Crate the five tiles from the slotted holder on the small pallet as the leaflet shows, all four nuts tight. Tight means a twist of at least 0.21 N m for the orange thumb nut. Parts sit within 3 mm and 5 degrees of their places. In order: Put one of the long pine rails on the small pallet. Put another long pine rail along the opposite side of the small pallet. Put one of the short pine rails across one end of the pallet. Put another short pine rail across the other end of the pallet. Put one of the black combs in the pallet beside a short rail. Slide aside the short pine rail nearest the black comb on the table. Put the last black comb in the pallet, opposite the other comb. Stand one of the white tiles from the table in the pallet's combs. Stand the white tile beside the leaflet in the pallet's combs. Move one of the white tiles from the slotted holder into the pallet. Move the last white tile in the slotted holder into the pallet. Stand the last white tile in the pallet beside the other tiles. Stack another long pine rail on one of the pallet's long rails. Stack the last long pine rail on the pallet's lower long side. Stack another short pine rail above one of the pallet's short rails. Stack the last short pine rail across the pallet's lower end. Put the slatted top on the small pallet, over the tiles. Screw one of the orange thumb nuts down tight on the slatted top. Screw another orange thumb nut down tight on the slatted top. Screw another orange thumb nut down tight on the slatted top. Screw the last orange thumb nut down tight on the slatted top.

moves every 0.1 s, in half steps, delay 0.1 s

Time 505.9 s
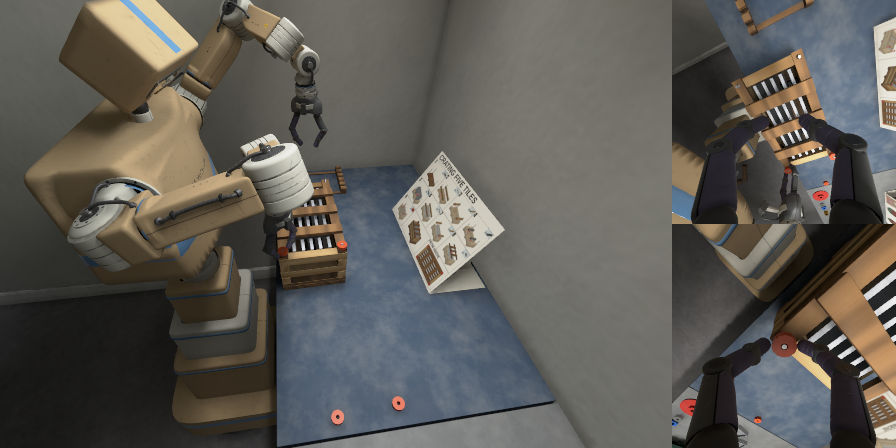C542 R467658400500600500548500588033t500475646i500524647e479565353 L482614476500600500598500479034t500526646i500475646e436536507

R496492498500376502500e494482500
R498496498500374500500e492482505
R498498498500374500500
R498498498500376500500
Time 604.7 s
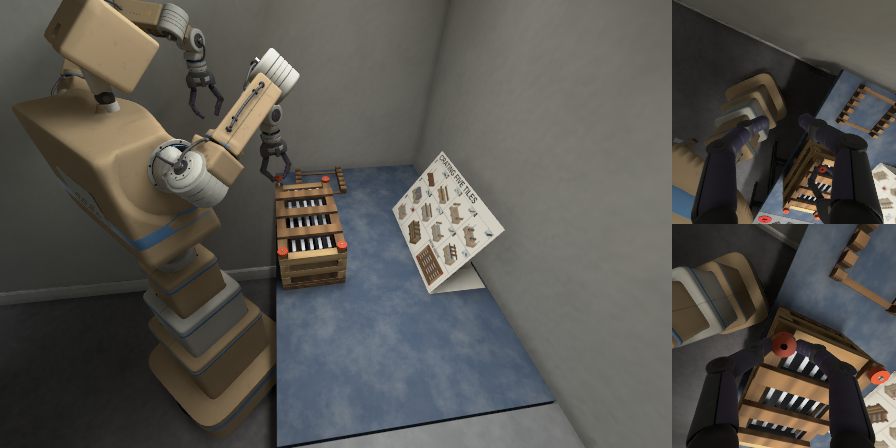C542 R453654484502600501586498552022t500480646i500519646e467555437 L389614527500600500584500554034t500526646i500475646e334536517

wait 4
R498498496t500515494i500478491
R498500496t500517493i500476490
R498502496
R500502497i500476490
R500502497
hold
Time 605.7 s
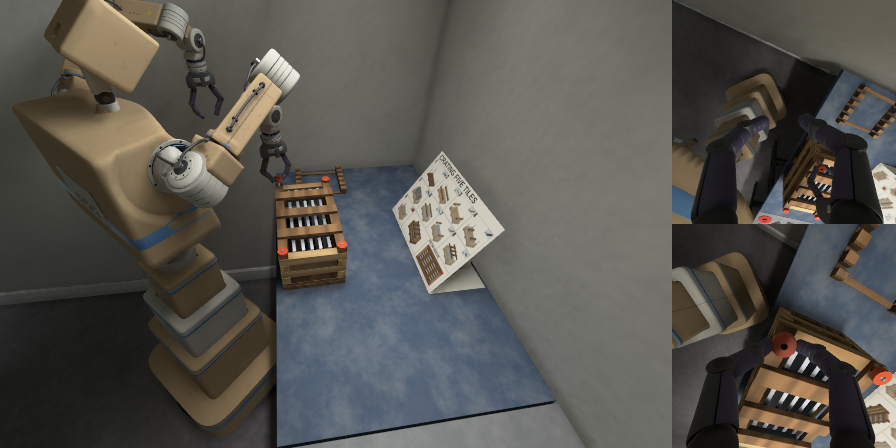C542 R453654484502600501586498552021t500481645i500519646e467555437 L389614527500600500584500554034t500526646i500475646e334536517

R500500497
R498500496
R498500496
R500500494
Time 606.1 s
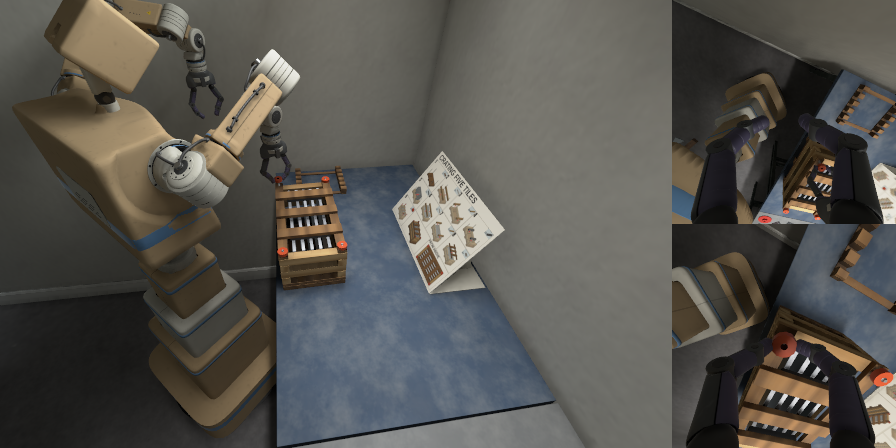C542 R453655484502600501586498552021t500481645i500519646e467555438 L389614527500600500584500554034t500526646i500475646e334536517

R501502496
hold
R498502499
R498504499
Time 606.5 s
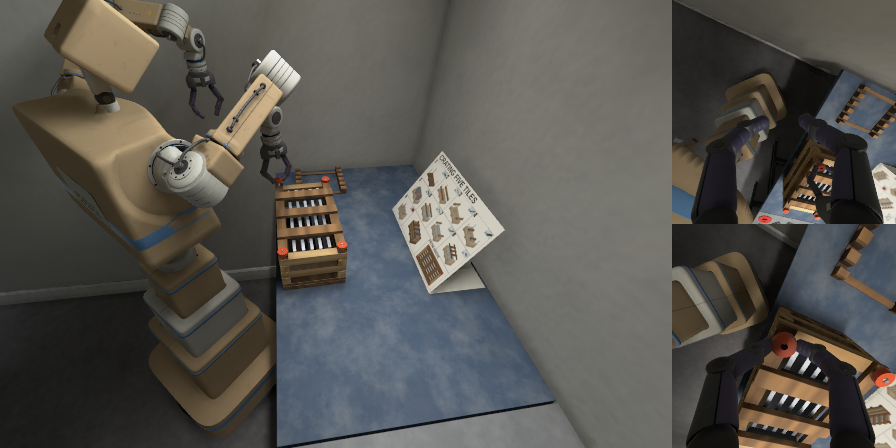C542 R453656484502600501586498552021t500481645i500519646e467556438 L389614527500600500584500554034t500526646i500475646e334536517

R498508499
R500508497
R500506497
hold
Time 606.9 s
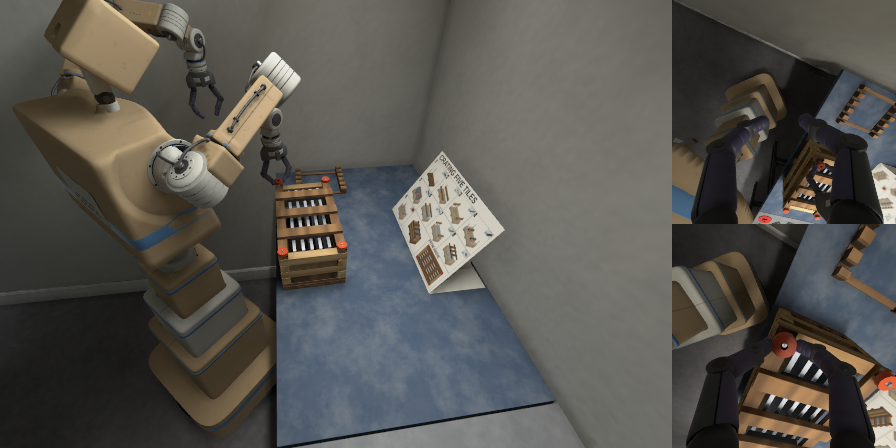C542 R453657484502600501586498552021t500481645i500519646e467557438 L389614527500600500584500554034t500526646i500475646e334536517

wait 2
Rt500513495i500479492
Rt500511496i500482494
R497498497500524500500t500510497i500484495
R497498497502566501500t500509497i500486495
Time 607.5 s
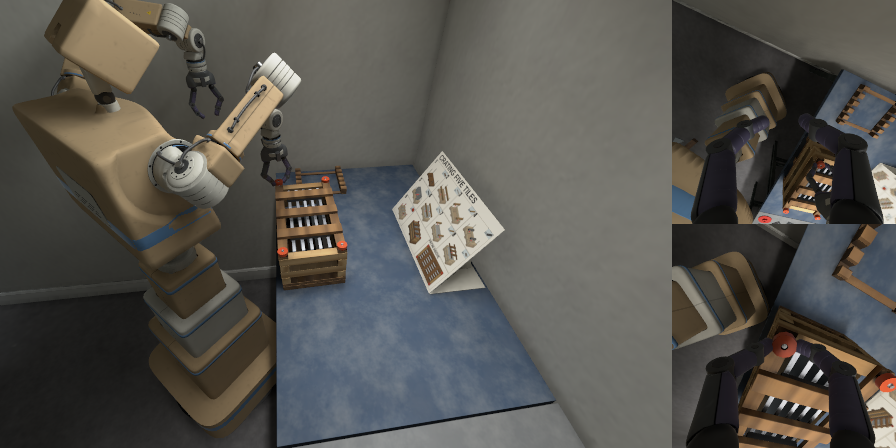C542 R453658484502600501586498550022t500481645i500520646e467557438 L389614527500600500584500554034t500526646i500475646e334536517

R500498497503598500500t500508498i500487496
R500498497503610500500t500506498i500488496
R500498497503610500500t500506498i500490497
R500498497503614500500t500505498i500491497
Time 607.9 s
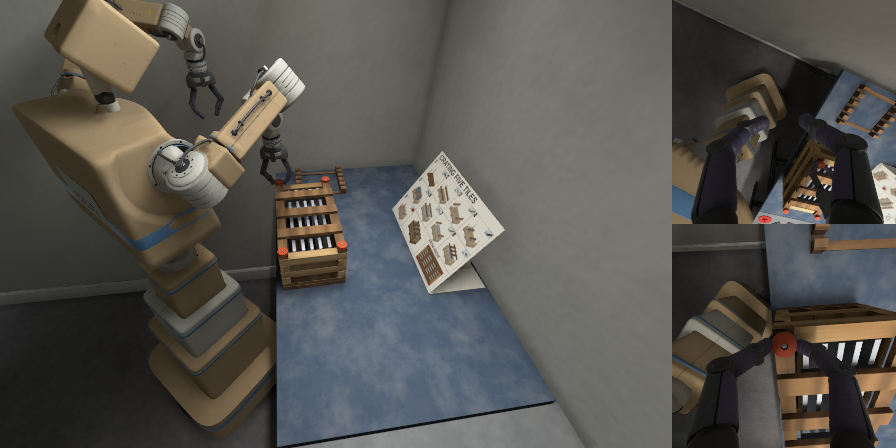C542 R453658484502600501599498486023t500480646i500520647e471561438 L389614527500600500584500554034t500526646i500475646e334536517

R500498497502614501500i500492498
R500498497502614501500t500505499
R500498497503612500500
R498498496503610500500t500506498i500491497
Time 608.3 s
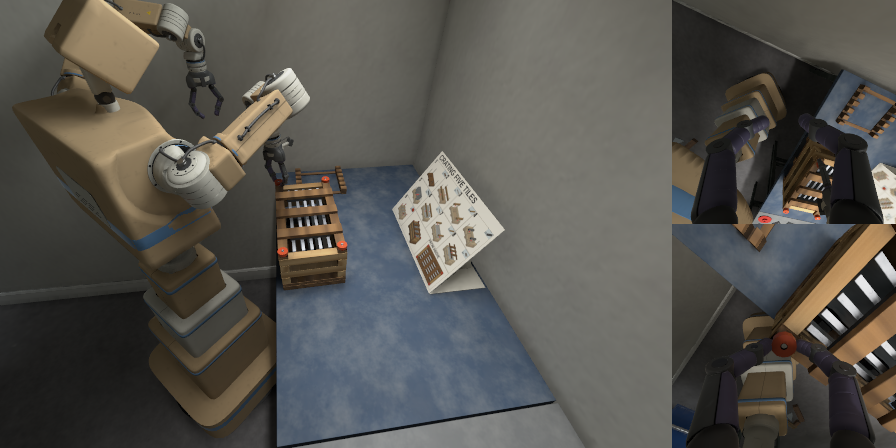C542 R453658484502600500559499419023t500480646i500520647e473566439 L389614527500600500584500554034t500526646i500475646e334536517

R498498496503612500500i500492497e504512501
R500500497503612500500t500504498i500494498e497502503
R500498497503610500500t500504499i500495499e496498502
R500498497502614501500t500506498i500493498e499502502
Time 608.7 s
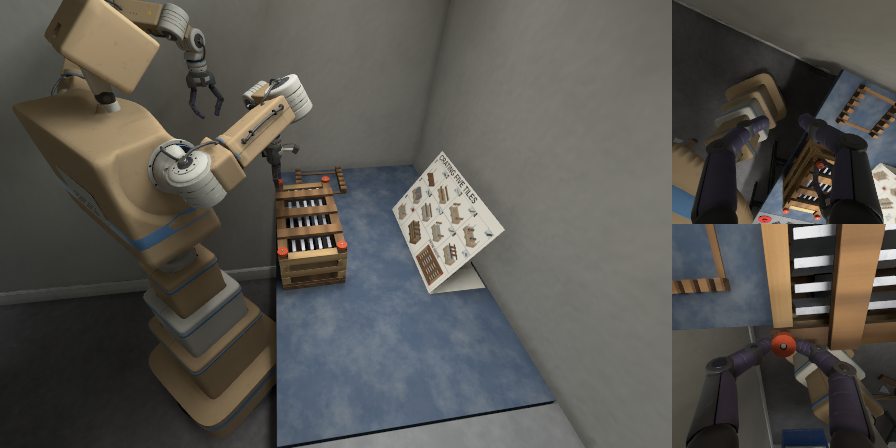C542 R453658484502600501484501401023t500479646i500519646e474567439 L389614527500600500584500554034t500526646i500475646e334536517

R500498497502612501500t500509497i500489496e499502502
R500498497503614500500e499500502
R500498497503610500500i500490497e499502502
R498498496503614500500i500489497e500502500
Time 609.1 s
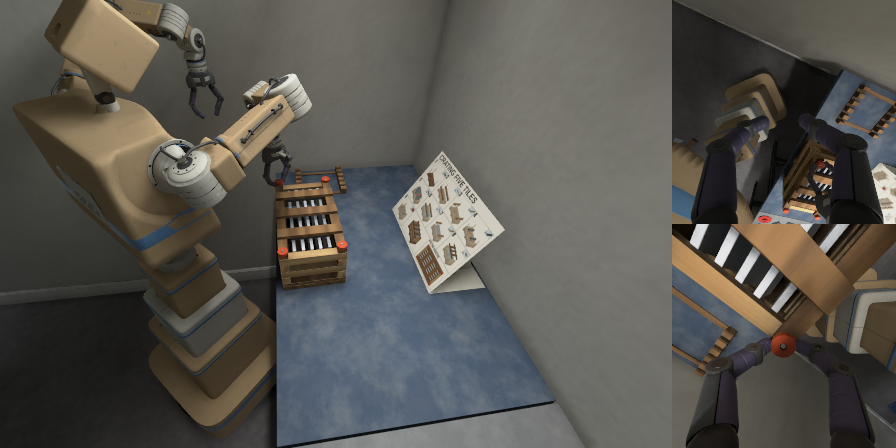C542 R453658484502600501418502443023t500479646i500519646e474567439 L389614528500600500584500554034t500526646i500475646e334536517

R500498494503612503500t500509497e500502500
R500498494503612503500e500500500
R500498494502612501500
R500498494502612501500e497502503
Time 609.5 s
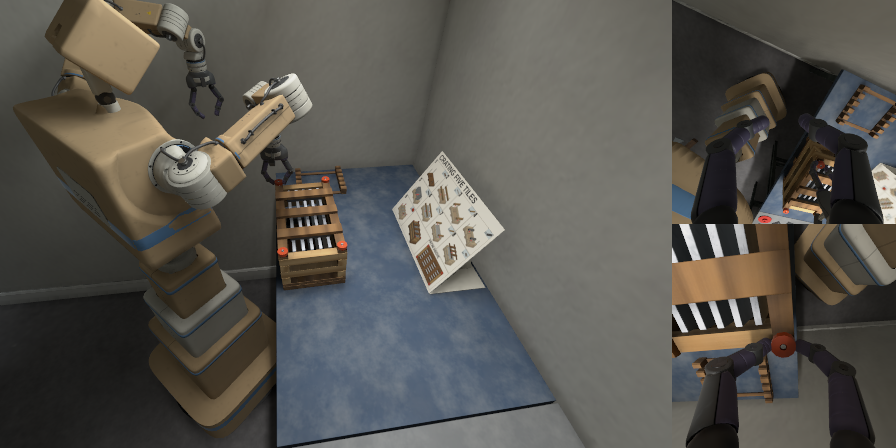C542 R453658484502600501402502518023t500479646i500519646e474568439 L389614528500600500584500554034t500526646i500475646e334536517

R498498496503612500500e497502503
R498496496503612500500t500507498i500491497e497502503
R498498496502612501500e499502502
R498498496503614503500t500506498i500492497e499500502
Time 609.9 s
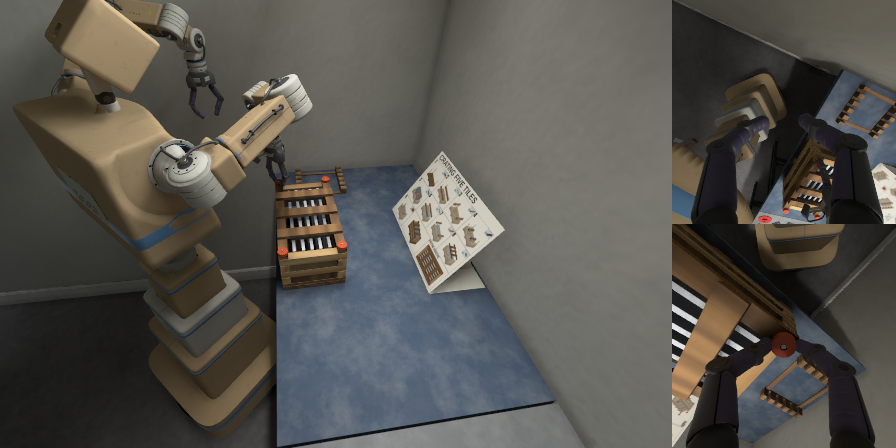C542 R453658484502600501444501583023t500480646i500519646e474568439 L389614527500600500584500554034t500526646i500475646e334536517

R498498496503612500500
R498498496503614500500e502506501
R498498496502590501500t500506498i500490497
R497496497502546501500t500507498i500488496
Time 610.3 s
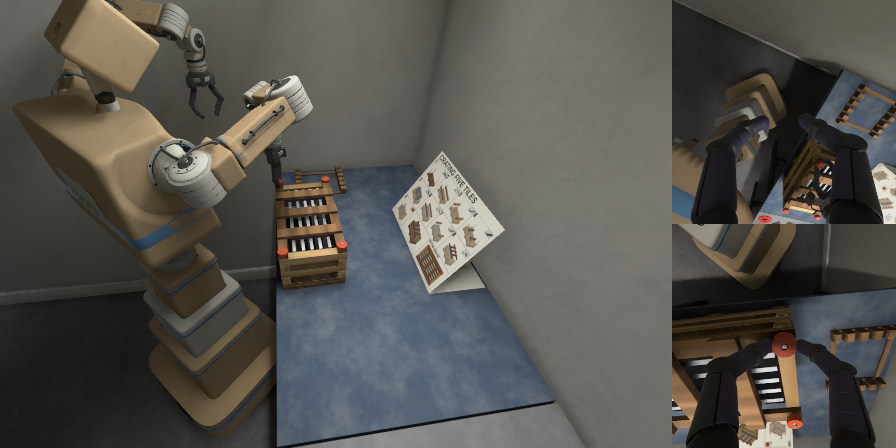C542 R453658484503600501518499598023t500480645i500520646e474568439 L389614527500600500584500554034t500526646i500475646e334536517

R497496497502514501500t500508498i500487496e497496500
hold
hold
Rt500506498i500489497
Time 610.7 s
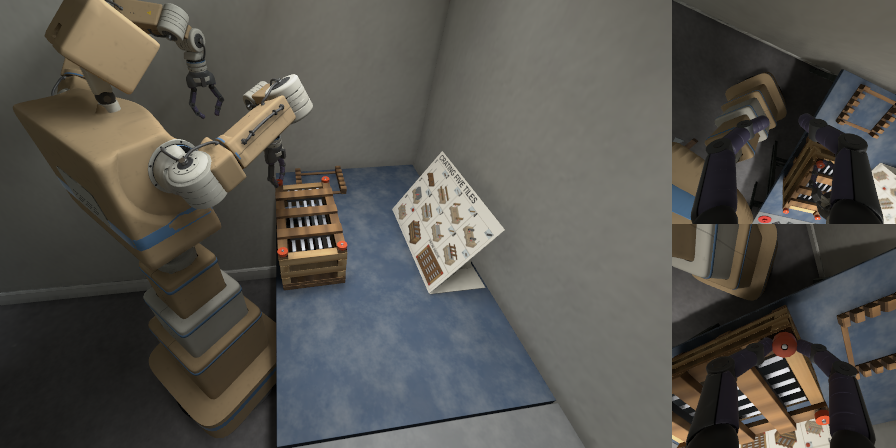C542 R453658484502600501530499595024t500480646i500521647e474568439 L389614527500600500584500554034t500526646i500475646e334536517

Rt500503499i500494498
Rt500500499i500499500
Rt500498500i500502500
Rt500497500i500503500
R500498497
hold
R500496497499474502500t500496500i500503500
R500492497497426503500
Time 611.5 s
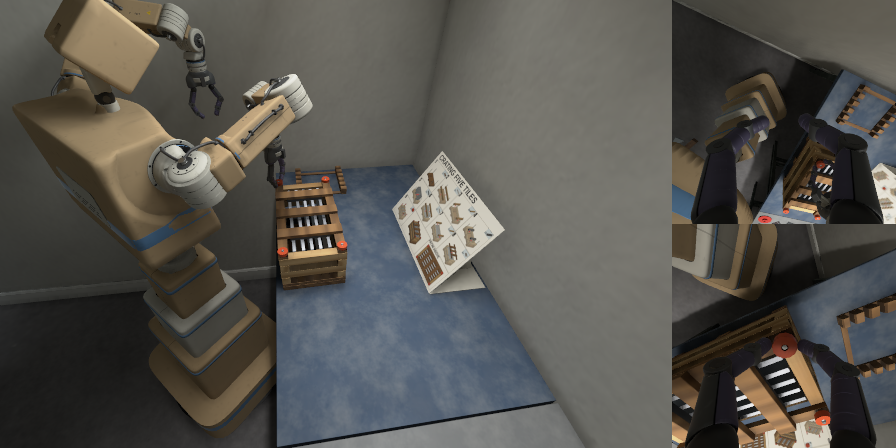C542 R453658484502600501529499596030t500477646i500524647e474567439 L389614527500600500584500554034t500526646i500475646e334536517

R501492498497390503500
R500494497499376502500
R500496497500374500500e483476501
R500498497500374500500
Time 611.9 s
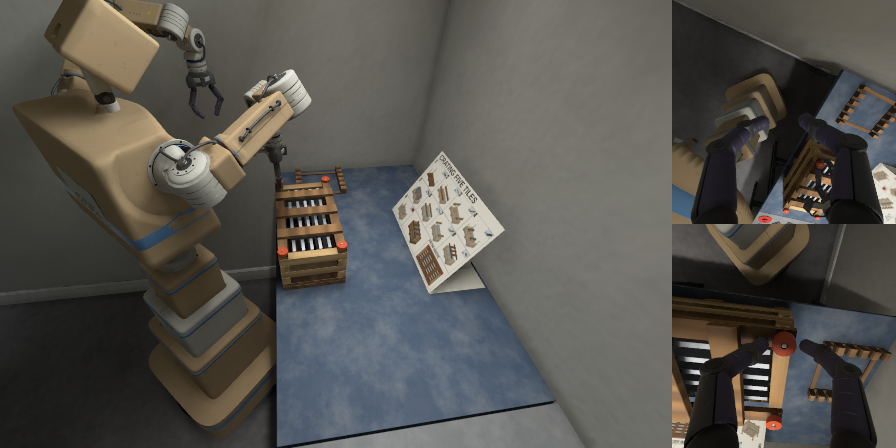C542 R453657484500600500456500590035t500474646i500526647e472563438 L389614527500600500584500554034t500526646i500475646e334536517

R500498497500374500500
R498496499500378500500e482478503
R500496497500376500500
R500496497500374500500
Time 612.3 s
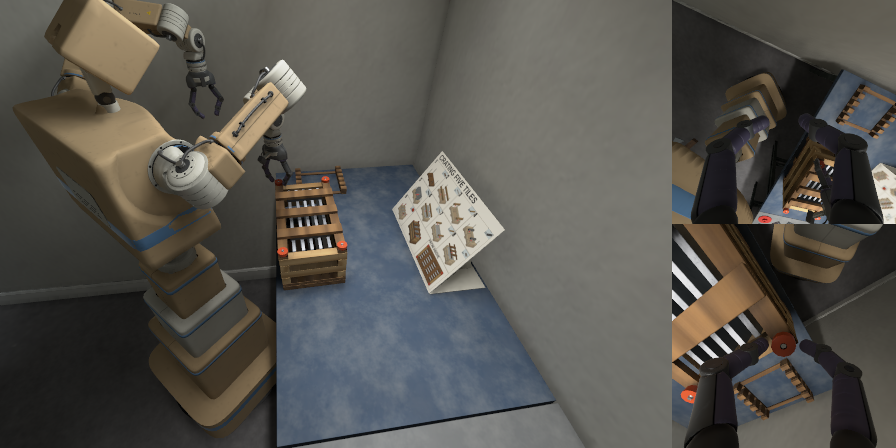C542 R453657484500600500403500522036t500474646i500526647e468558438 L389614527500600500584500554034t500526646i500475646e334536517

R500498497502376501500e493496502
R498498496500378500500e499502502
R500498497500378500500e500506503
R500498497500374500500
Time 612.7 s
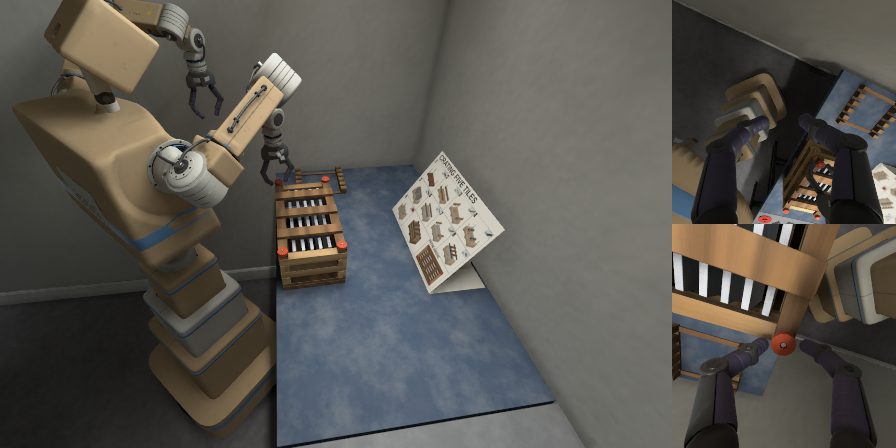C542 R453657484500600500420500440036t500474646i500526647e468557438 L389614527500600500584500554034t500526646i500475646e334536517

R500498497500374500500e499502502
R500496497500374500500e503508503
R500498497500378500500
R500498497500378500500e499502502
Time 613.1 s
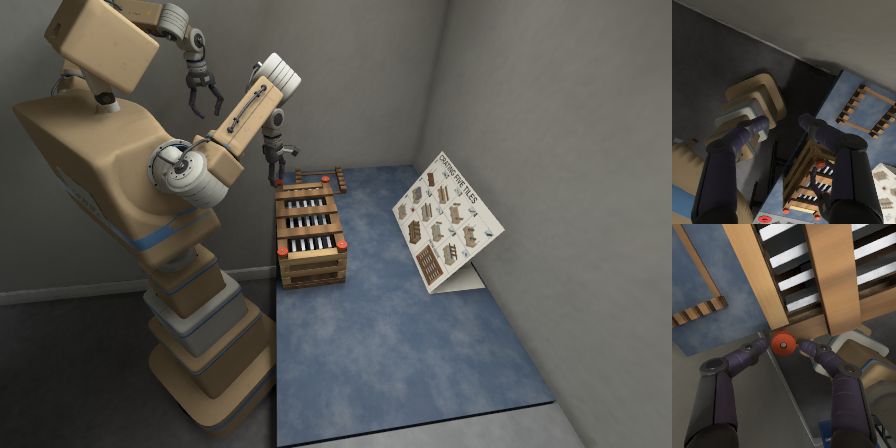C542 R453657484500600499496499400036t500474646i500526647e467557438 L389614527500600500584500554034t500526646i500475646e334536517

R498498496502376501500
R500496497502376501500e503502500
R500496497500374500500e500504503
R500498497500374500500e502508504
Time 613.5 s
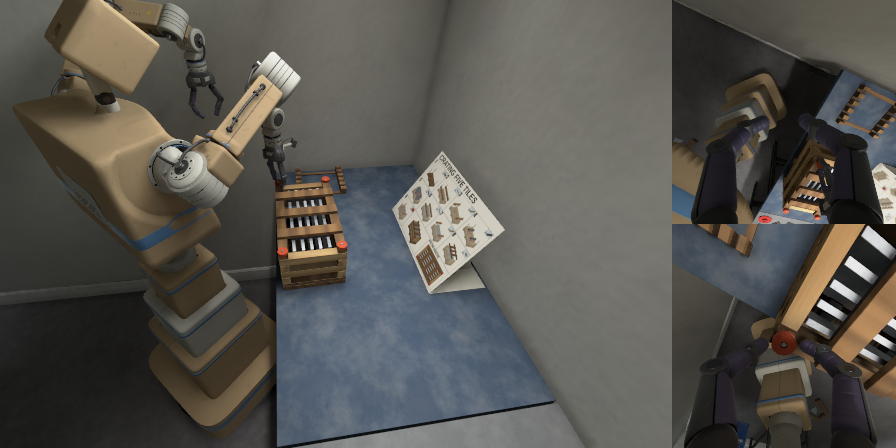C542 R453657484500600500574500433036t500474646i500526647e468557438 L389614527500600500584500554034t500526646i500475646e334536517

R498498499500374500500e497504503
R500498497500378500500e499502502
R500500497500376500500
R500504497502376501500
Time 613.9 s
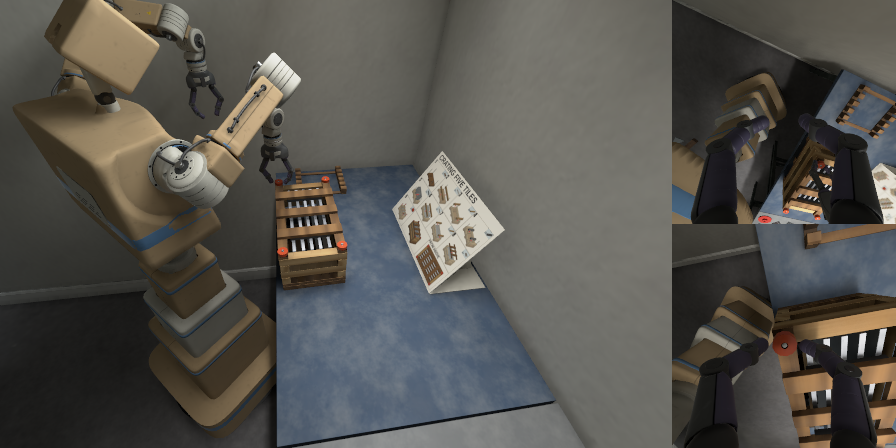C542 R453657484500600500599500515036t500474646i500526647e467556438 L389614527500600500584500554034t500526646i500475646e334536517

R500504497502402501500
R500502497500448500500
hold
hold
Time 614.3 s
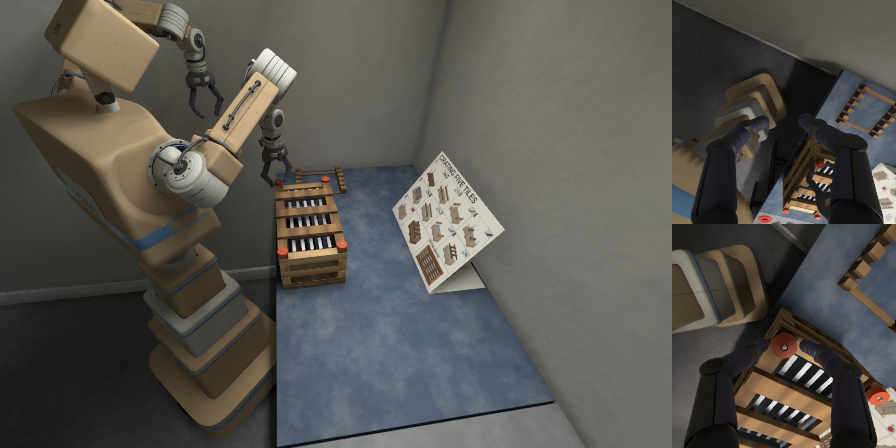C542 R453658484500600500576500565036t500474646i500526647e465555439 L389614527500600500584500554034t500526646i500475646e334536517

hold
R498498496
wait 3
Rt500504500i500494500
R501498496
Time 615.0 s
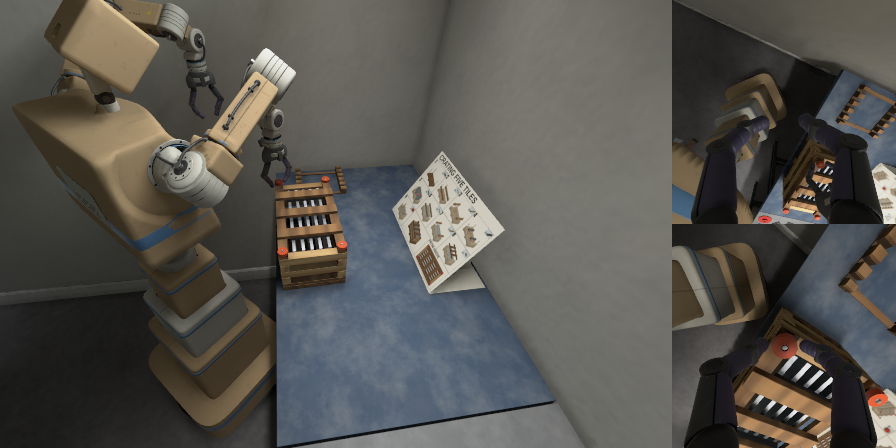C542 R453658484500600500576500565035t500474646i500526647e465555439 L389614527500600500584500554034t500526646i500475646e334536517

Rt500504500i500494500
Ri500496499
Rt500508498i500486495
Rt500511496i500482493
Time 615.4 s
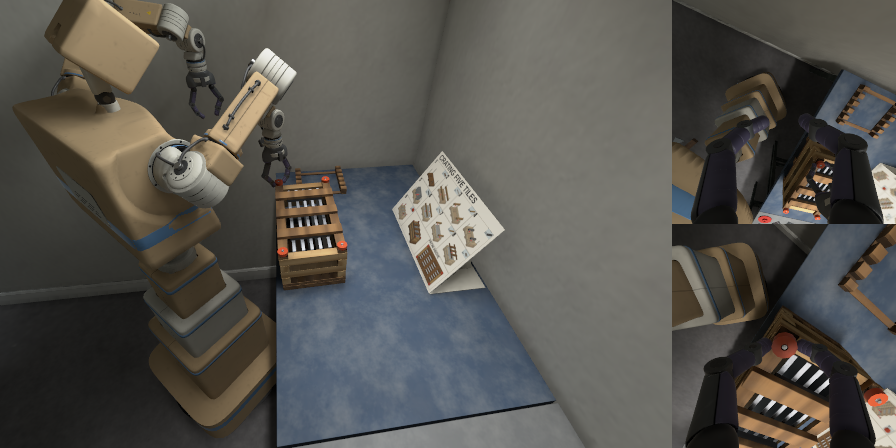C542 R453658484500600500576500565025t500479646i500521647e465555439 L389614528500600500584500554034t500526646i500475646e334536517

R500498497500524500500t500507497i500486495
R498496496500568500500t500508497i500485495
R498496496501602498500t500507498i500486495
R498496496501614498500t500509497i500484494
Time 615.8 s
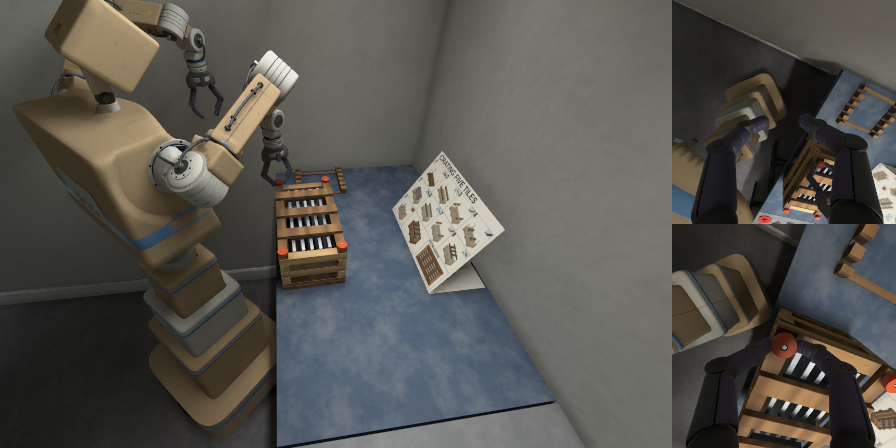C542 R453658484500600500595500531023t500480645i500520646e467557439 L389614528500600500584500554034t500526646i500475646e334536517

R500496497500616500500t500510497i500482494
R500496497500618500500t500512496i500480493
R500496497501616498500
R498496496501614498500t500511496i500483493
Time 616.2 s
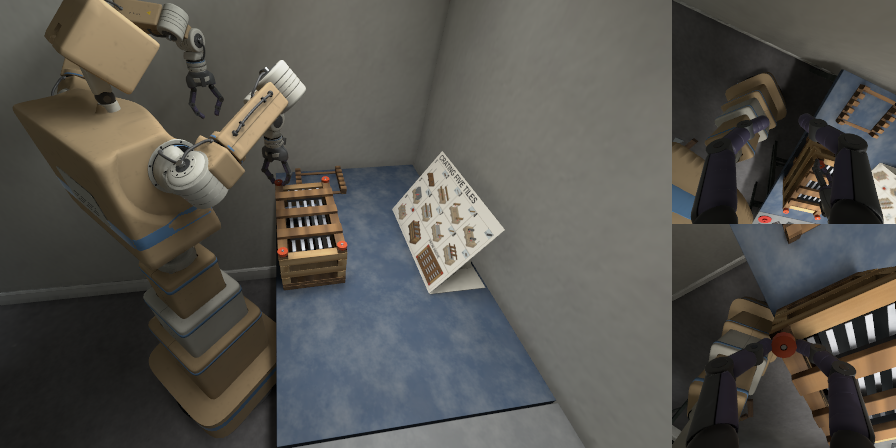C542 R453658484501600500587499451022t500480645i500519646e471562439 L389614527500600500584500554034t500526646i500475646e334536517

R498496496501616498500t500510497i500485495
R500496497500616500500t500508497i500487495
R500496497500616500500t500508498i500489496
R500498497500614500500t500507498i500490497
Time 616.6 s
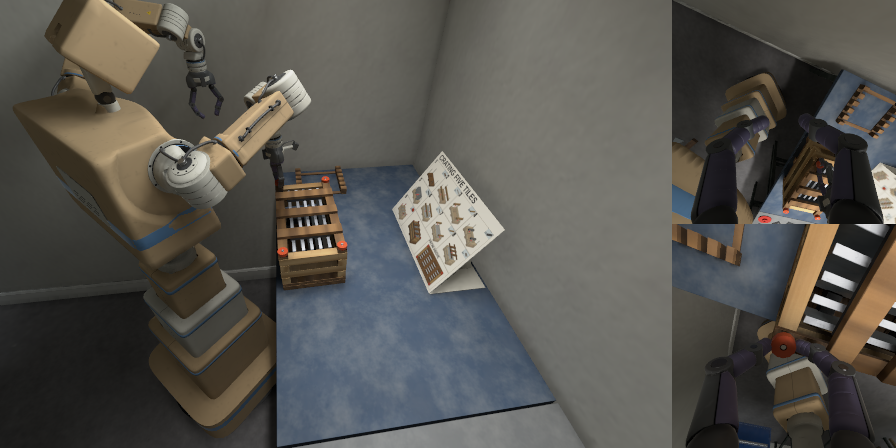C542 R453658484500600500524500403023t500479646i500519646e474567439 L389614527500600500584500554034t500526646i500475646e334536517

R500498497501614498500t500506498i500491497e502514504
R500496497501616498500i500492497e497502503
R500496497500618500500t500505498i500492497e495498503
R500498497500618500500i500493498e497504503
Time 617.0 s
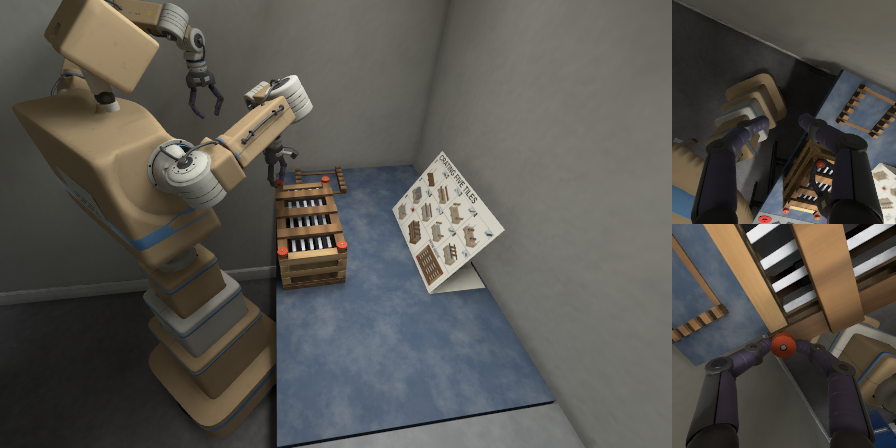C542 R453658484501600500446500416023t500479646i500519647e474568439 L389614527500600500584500554034t500526646i500475646e334536517

R500496497500618500500e495498503
R500496497500616500500t500507498i500490497
R500496494500614500500i500489496e499500502
R500498494500614500500t500508498
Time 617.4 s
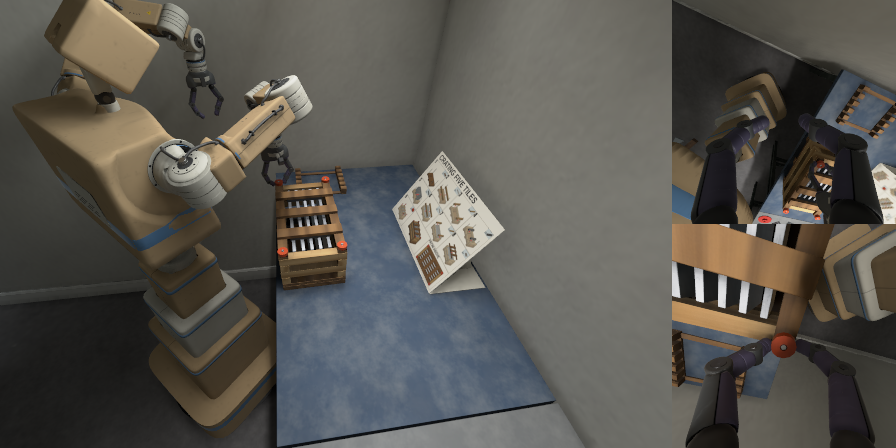C542 R453658484500600499402500482023t500479645i500519647e474568439 L389614527500600500584500554034t500526646i500475646e334536517

R498496496500616500500t500507498e496498502
R500496497500618500500t500506498
R498496496500616500500i500491497e496496502
R500496497500616500500t500505498
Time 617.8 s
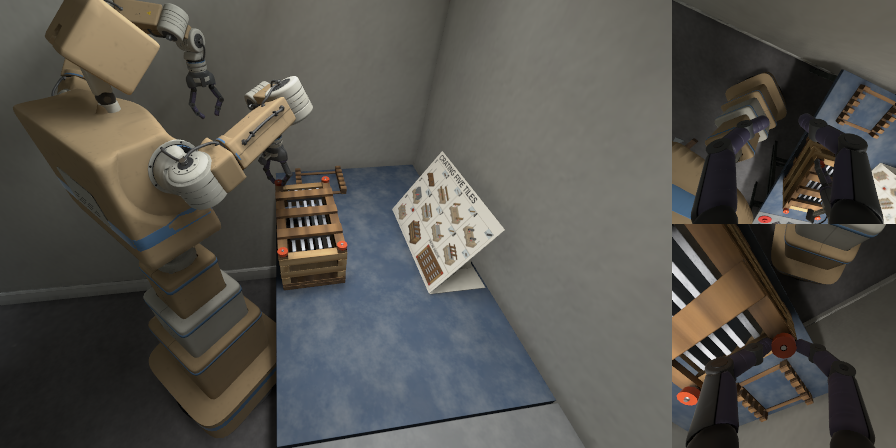C542 R453658484500600499420500560023t500480646i500519647e474569439 L389614528500600500584500554034t500526646i500475646e334536517

R500496497501616498500t500505499e497494500
R500498494501614498500i500492497
R500496494500616500500i500491497e500500500
R500496497502614501500
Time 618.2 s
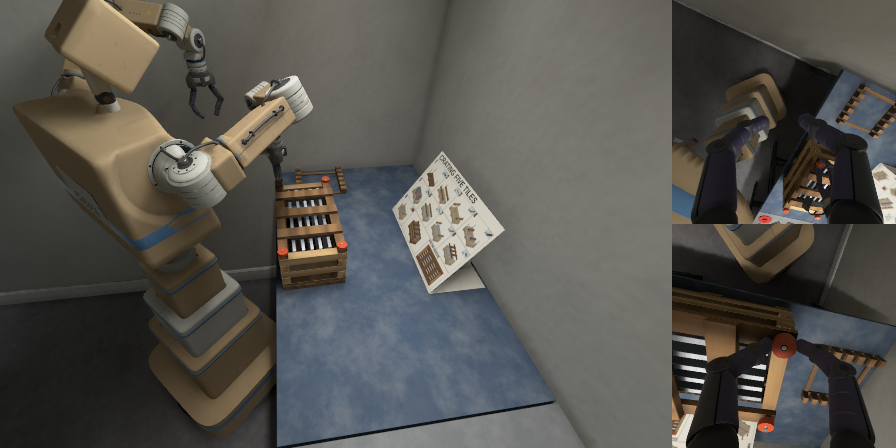C542 R453658484500600499489500599023t500480646i500520647e474569439 L389614527500600500584500554034t500526646i500475646e334536517

R500496497500590500500t500503499i500491498e502506501
R500498497500550500500i500492498
Rt500503499i500493498
Rt500502499i500495498
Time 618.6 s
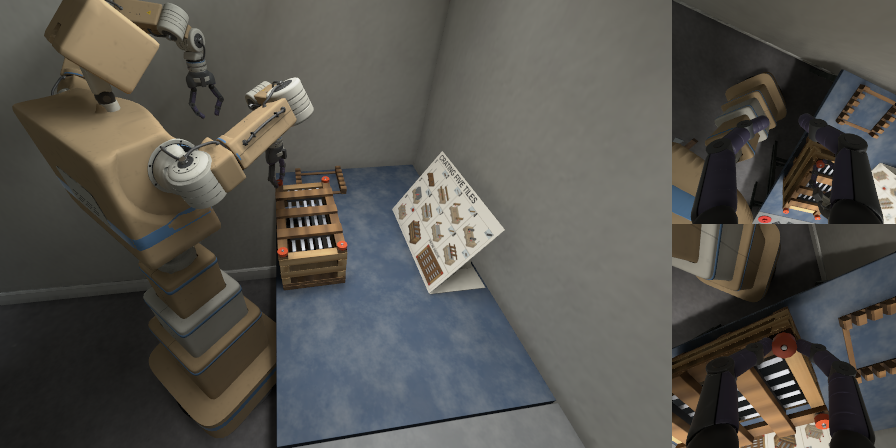C542 R453658484500600499530501595024t500480646i500520647e475570439 L389614527500600500584500554034t500526646i500475646e334536517

Rt500501499
Rt500501500i500498500
Rt500501500i500499500
R500496494t500498500i500502500
Rt500497500i500503500
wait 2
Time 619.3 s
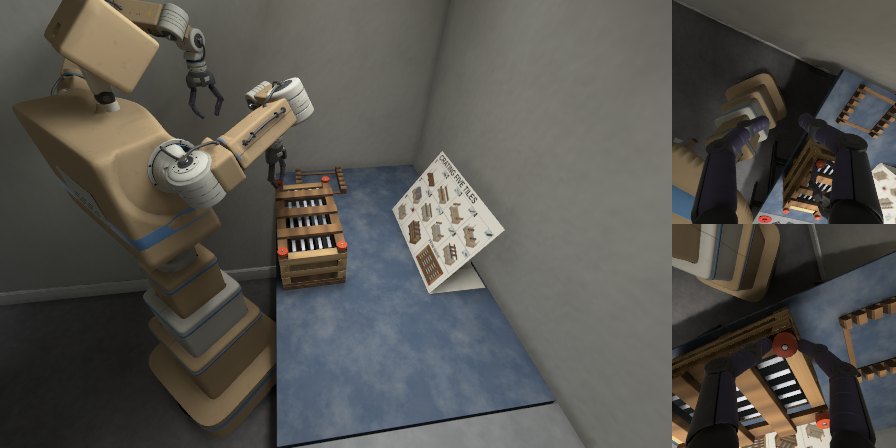C542 R453658484500600500530500595029t500477646i500523647e475569439 L389614527500600500584500554034t500526646i500475646e334536517

R498496499500474500500t500497500i500503500
R498490499503428500500
R498488499503392500500i500502499
R498492496500376500500e486470498
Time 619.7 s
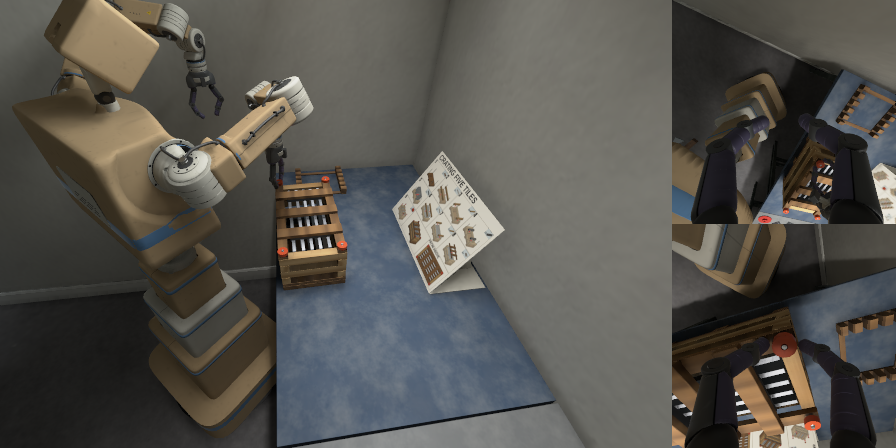C542 R453657484500600501499499600035t500474646i500526647e475567438 L389614528500600500584500554034t500526646i500475646e334536517

R498496496500372500500
R500498497500376500500
R500498497500376500500
R500498497500376500500
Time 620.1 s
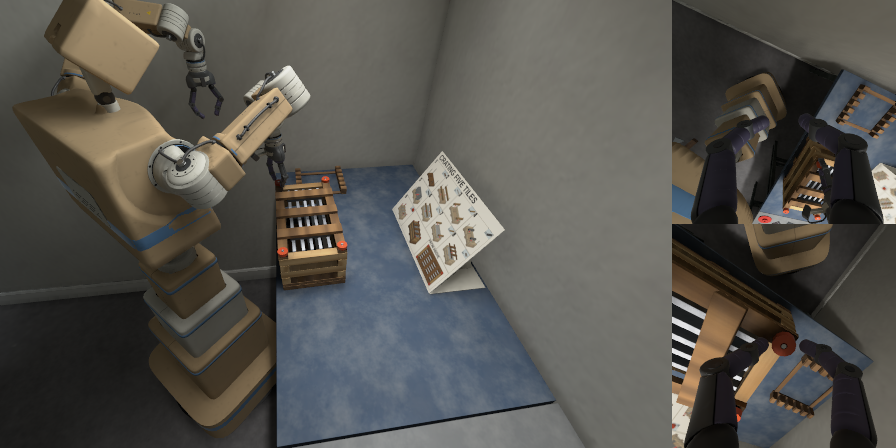C542 R453657484500600500422500562035t500474646i500526646e472562438 L389614527500600500584500554034t500526646i500475646e334536517

R500496497500374500500e479476503
R500496497500374500500
R500496497500378500500
R500498497500374500500e490494502
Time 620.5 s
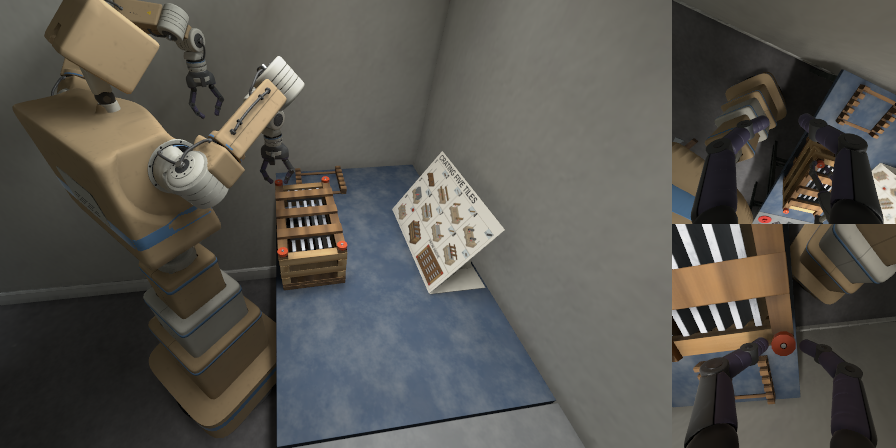C542 R453657484500600500402500480036t500474646i500526646e468557438 L389614527500600500584500554034t500526646i500475646e334536517

R500498497500374500500e497502503
R498498499500376500500e500506503
R500496497500378500500
R498498496500374500500e499502502
